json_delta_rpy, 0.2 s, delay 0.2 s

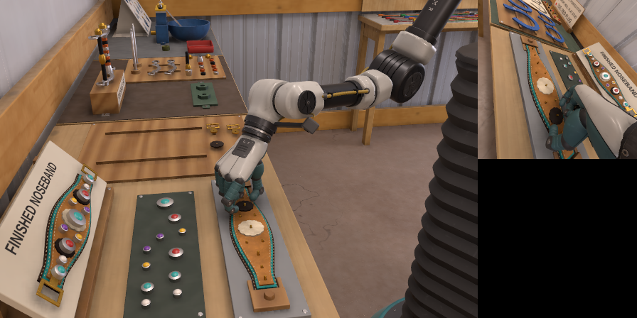R 566 -297 13, 3 1 -100, 98 21 3, 26, tips 17 18 107, 16 75 108, 6 44 73, -10 41 64, -22 39 59. Base. Camera 1049 259 498, -58 -68 -46, -76 65 0

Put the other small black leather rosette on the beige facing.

{"arm": {"position": {"x": -2.4, "y": -4.6, "z": 12.8}}}
